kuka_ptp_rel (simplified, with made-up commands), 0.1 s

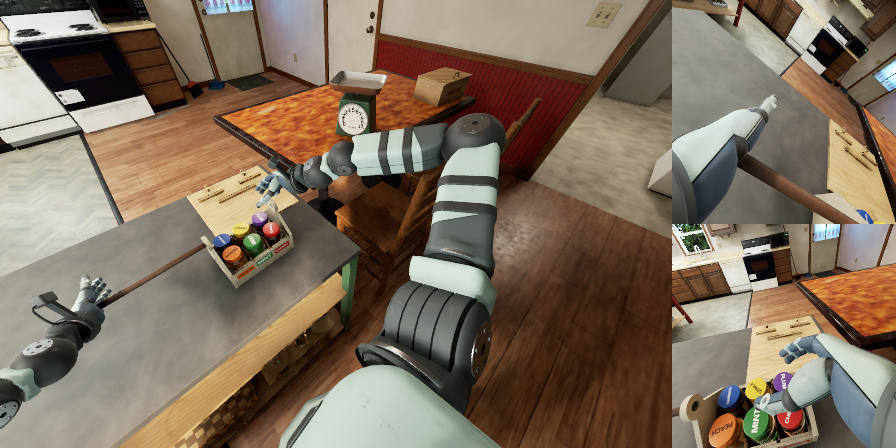R joints 150 65 20 113 19 9 9, 564 -296 219, 40 70 -59, 79 -59 -16, 60, tips 13 3 105, 20 76 105, 6 75 105, -8 34 55. L joints 96 34 59 89 0 18 26, 657 46 145, 33 -92 -22, -82 -40 41, 23, tips 47 -87 63, 22 -118 85, 3 -129 85, -15 -122 82. Torso joints 667. Base. Head -50 48. Camera 105 -61 639, 43 -51 -74, -77 -64 0

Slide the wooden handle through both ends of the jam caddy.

R: PTP_REL {A1 -0.72, A2 3.21, A3 -0.90, A4 -0.85, A5 -1.93, A6 -0.66, A7 -0.20}
R: GRIP(60.0)
L: GRIP(23.8)
